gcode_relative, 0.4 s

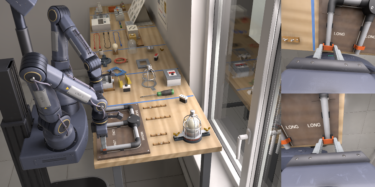R 263 -247 64, 0 0 -100, 1 -100 0, 36. L 269 85 89, 9 0 -100, 0 -100 0, 36. Base. Camera 324 -1424 1023, 9 85 -52, 99 -14 -6

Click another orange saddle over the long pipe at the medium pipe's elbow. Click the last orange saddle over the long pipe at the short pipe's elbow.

T1 G91 G1 X0.5 Y-0.2 Z-1.5 A0.0 B0.0 C0.0 S26.5
T2 G91 G1 X-6.4 Y-0.6 Z-20.2 A0.1 B0.2 C0.0 S0.0
